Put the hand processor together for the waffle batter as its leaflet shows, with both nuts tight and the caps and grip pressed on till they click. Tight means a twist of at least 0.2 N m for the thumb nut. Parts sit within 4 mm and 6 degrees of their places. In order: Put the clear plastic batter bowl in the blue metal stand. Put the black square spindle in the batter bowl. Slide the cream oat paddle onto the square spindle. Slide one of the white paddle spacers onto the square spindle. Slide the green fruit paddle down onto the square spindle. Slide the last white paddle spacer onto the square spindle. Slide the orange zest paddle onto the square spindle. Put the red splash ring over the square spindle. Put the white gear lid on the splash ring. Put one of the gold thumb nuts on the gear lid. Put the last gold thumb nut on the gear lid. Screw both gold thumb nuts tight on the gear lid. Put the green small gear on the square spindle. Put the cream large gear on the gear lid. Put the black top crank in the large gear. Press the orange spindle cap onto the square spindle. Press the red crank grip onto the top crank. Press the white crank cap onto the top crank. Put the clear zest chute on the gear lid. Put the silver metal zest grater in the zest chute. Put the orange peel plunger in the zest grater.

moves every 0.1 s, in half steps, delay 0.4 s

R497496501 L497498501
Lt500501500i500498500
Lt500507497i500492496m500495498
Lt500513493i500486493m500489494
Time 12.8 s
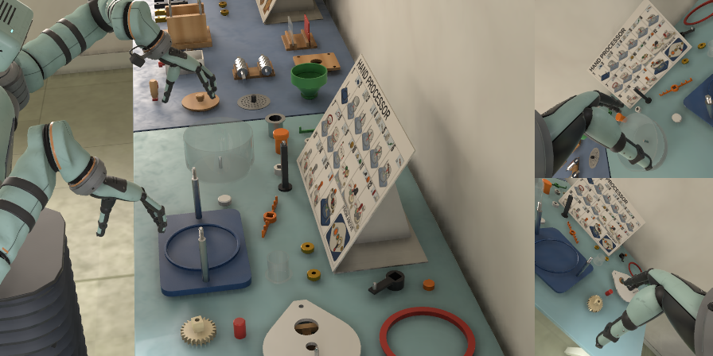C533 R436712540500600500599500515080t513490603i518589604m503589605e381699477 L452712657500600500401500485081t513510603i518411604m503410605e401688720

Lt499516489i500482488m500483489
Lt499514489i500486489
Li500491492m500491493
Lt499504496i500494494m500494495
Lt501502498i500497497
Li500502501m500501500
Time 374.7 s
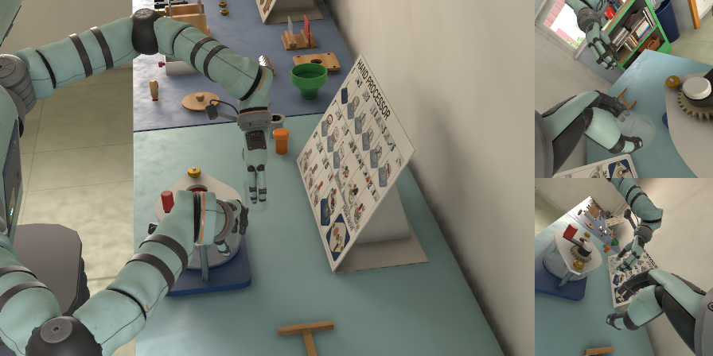C533 R478720540510596524538474589036t512515605i520563605m505564606e429690446 L483722589502600501485499599038t513487604i520436605m506438605e430672663

L429524563489502502500
L453534541492502502500
L475534522494502501500
L490520508t500489499m500506499
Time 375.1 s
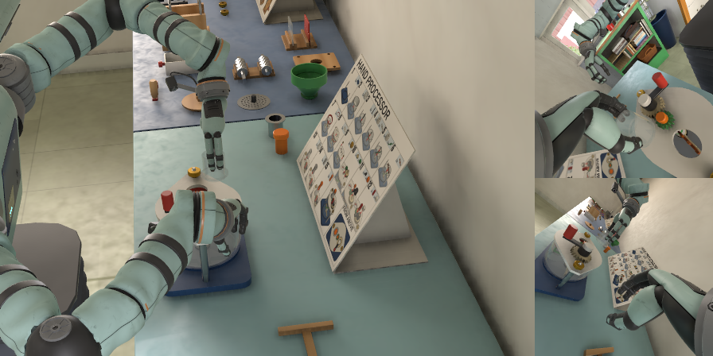C533 R478720540510596524538474589036t512515605i520563605m505564606e429690446 L464719606503600495486506599038t513488604i520436605m506438605e410670682

L496506502501502503500t500491499i500505499m500505499
hold
hold
hold
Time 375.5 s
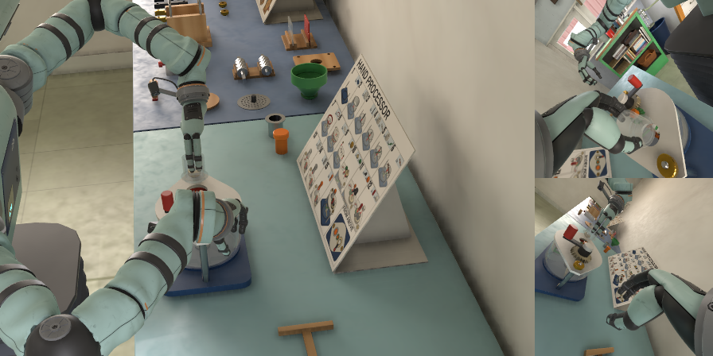C533 R478720540510597524538474589036t512515605i520563605m505564606e429690446 L457725612503599490487511599038t513488604i520436605m506438605e403674688

hold
L498498499
hold
hold
hold
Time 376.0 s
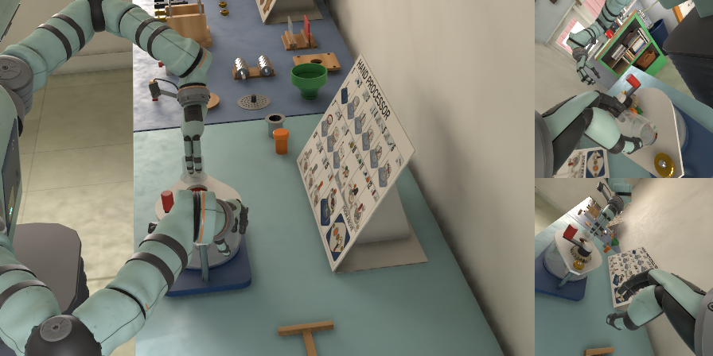C533 R478720540510597524538474589036t512515605i520563605m505564606e429690446 L457726612501600490488510599038t513488604i520437605m506438605e403674688

L500508493499498494500
L501516488500498490500
L501516491
L499514494
L498510496498500499500
L498506499
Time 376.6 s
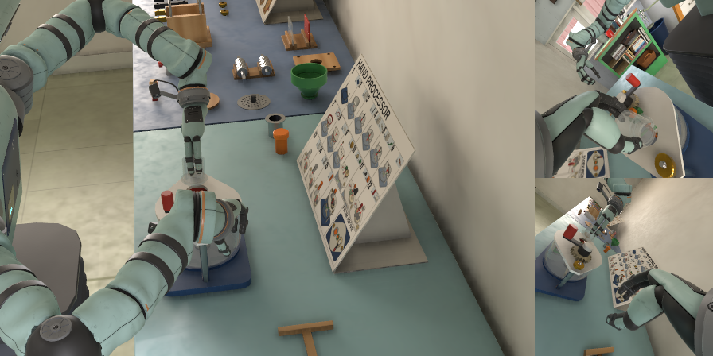C533 R478720540510597524538474589036t512515605i520563605m505564606e429690446 L458727611504599490487511599038t513488604i520437605m506438605e403675688

L498502503
L497502505t502489499
L496502507t502488499i499506500
L498500506t502487498i499506499m500506499
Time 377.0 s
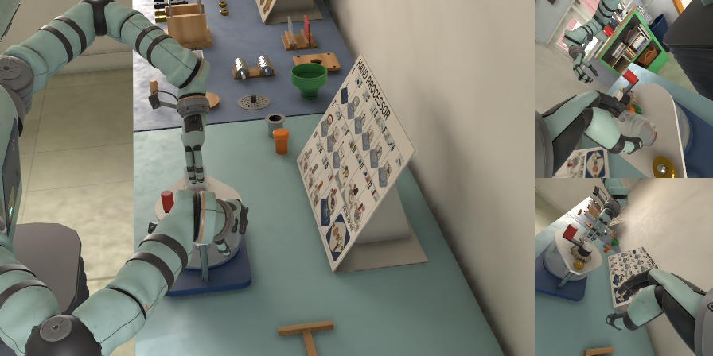C533 R478720540510597524538474589036t512515605i520563605m505564606e429690446 L458731609506599489487511599038t513488604i520437605m506438605e404677688

L499498502504500501500t500490499i499505499m500504499
L498498496509500501500
L497498493512500501500
L499498494512500501500
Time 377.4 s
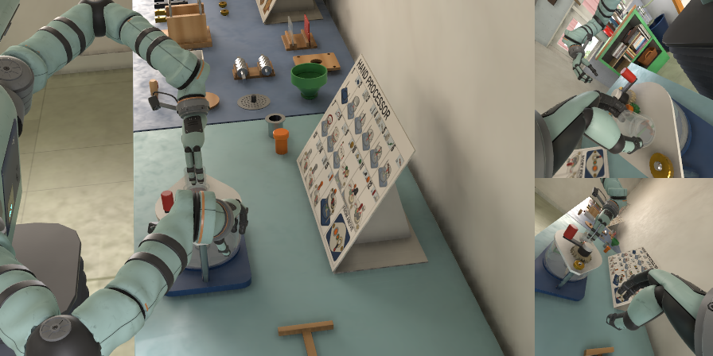C533 R478720540510597524538474589036t512515605i520563605m505564606e429690446 L458731610506599489487511599038t514488605i520436605m506438605e403677688

L499500494509500501500
L499502494507500500500
L498500496
hold
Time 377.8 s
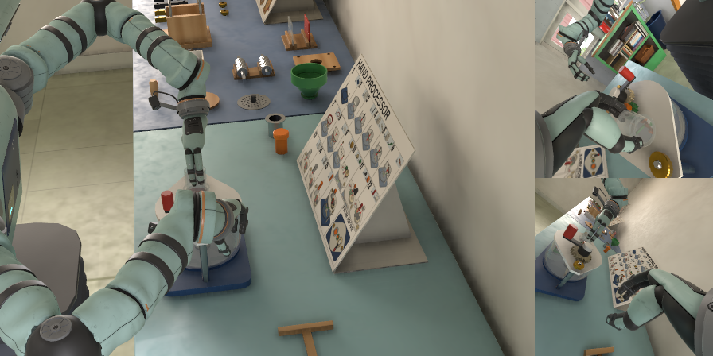C533 R478720540510597524538474589036t512515605i520563605m505564606e429690446 L458732610505600496487505599038t514488605i520436605m506438605e406675686

hold
L496498499
L496500499
hold
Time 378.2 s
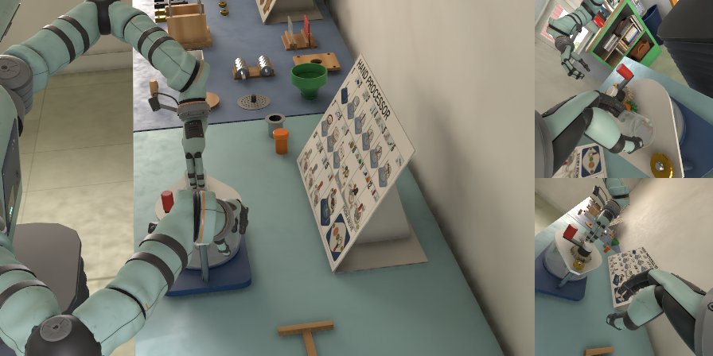C533 R478720540510597524538474589036t512515605i520563605m505564606e429690446 L458733609505600500487500599038t514488605i520436605m506438605e407675685

L497500501
Lt501489499m500505499
Lt501488498i499506499
Lt501490499i499505500
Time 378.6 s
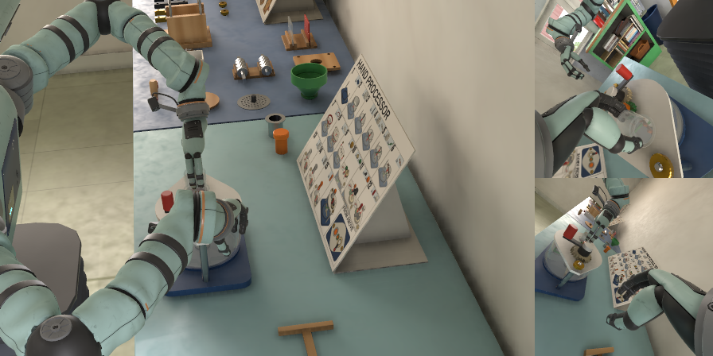C533 R478720540510597524538474589036t512515605i520563605m505564606e429690446 L458733609505600500487500599038t513488605i520436605m506438605e407675686

Lt500497500i500502500m500502500
Lt500501500i500499500m500499500
Lt500501500i500499500m500499500
Lt500502500i500498500m500498500
Lt500502500i500497500m500497500
Lt500505500i500494500m500492500
Lt500506500i500493500m500491500
Lt500504500
Li500497500
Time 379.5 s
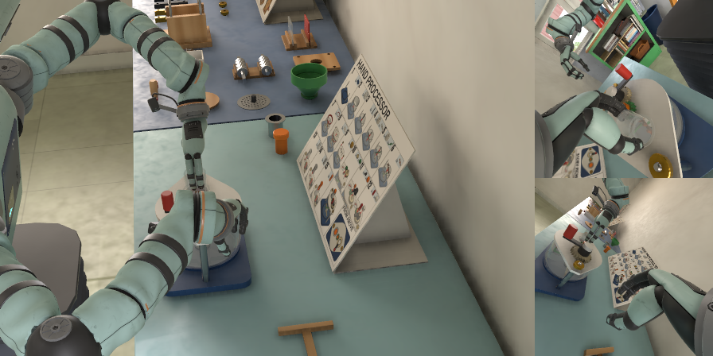C533 R478720540510597524538474589036t512515605i520563605m505564606e429690446 L458733609505600500487500599043t513490605i520434605m506435606e407675686

hold
hold
L498494499
L498480499
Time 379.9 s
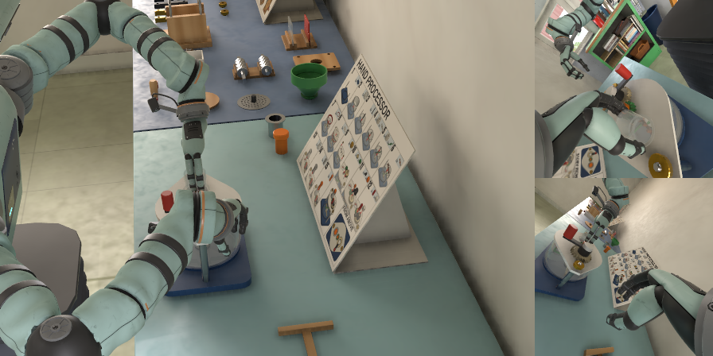C533 R478720540510597524538474589036t512515605i520563605m505564606e429690446 L458733609505600500487501599056t513495605i520427605m506426606e407675686

L498462499
L497454501e497474498
L497454501
L498470499
hold
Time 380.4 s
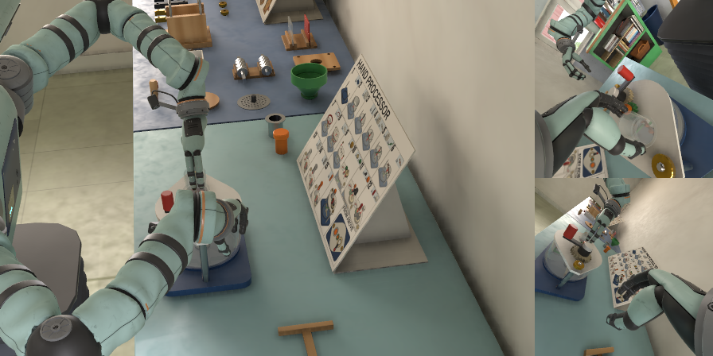C533 R478720540510597524538474589036t512515605i520563605m505564606e429690446 L458729609505600500487500599056t513495605i520427605m506426606e406673686

hold
L497498501
L501498503t500503500i500497500m500497500
L516496516500488500500t500505500i500495500m500495500
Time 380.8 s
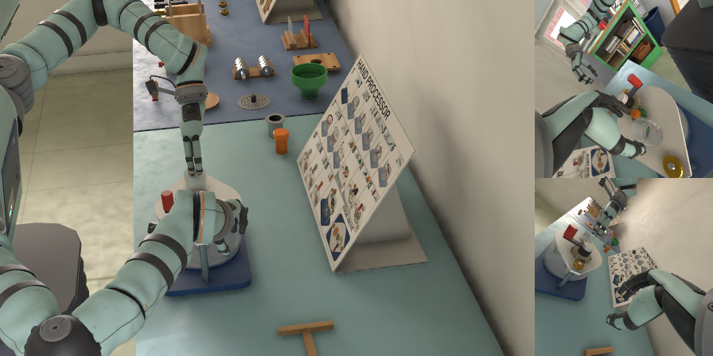C533 R478720540510597524538474589036t512515605i520563605m505564606e429690446 L458723609505600500487500599056t513495605i520427605m506426606e406670685

L535496531499476502500
L556498552499466502500
L575500575500456500500
L584500593500450500500
